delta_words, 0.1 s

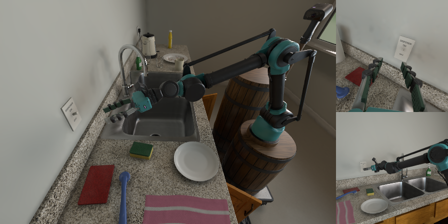R -212 386 440, -90 23 -38, -39 0 92, 55. Camera 1519, 3 64 77, 100 -4 0

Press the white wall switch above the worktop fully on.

R right 37 up 4 near 1 tipaway 0 open 33
